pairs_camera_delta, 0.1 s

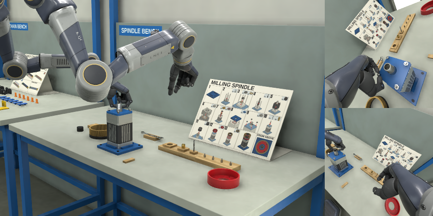R 38 -60 1302, -30 88 38, 49 -19 85, 12, tips 15 28 125, 15 66 125, 6 44 74, -10 40 66, -21 39 60. L -181 4 1650, -1 98 22, -98 4 -21, 3, tips 17 -33 107, 18 -60 108, 6 -43 73, -10 -40 65, -21 -39 58. Base. Camera 1382, 1 -98 -22

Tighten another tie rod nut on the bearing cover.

R: position x=+1 y=+0 z=+0 rotation rx=+0.0 ry=+0.0 rz=+0.0 grip=-1 thumb thumb_x=+0 thumb_y=+0 thumb_z=+0 index index_x=+0 index_y=+0 index_z=+0 middle middle_x=+0 middle_y=+0 middle_z=+0 ring ring_x=+0 ring_y=+0 ring_z=+0 little little_x=+1 little_y=+0 little_z=+0 | L: position x=+0 y=+0 z=-1 rotation rx=+0.2 ry=-23.4 rz=-5.2 grip=-3 thumb thumb_x=+0 thumb_y=-3 thumb_z=+0 index index_x=+0 index_y=+5 index_z=+0 middle middle_x=+0 middle_y=+0 middle_z=+1 ring ring_x=+0 ring_y=+0 ring_z=+1 little little_x=+0 little_y=+0 little_z=+0 | base forward=+0 left=+0 turn_left=+0.0
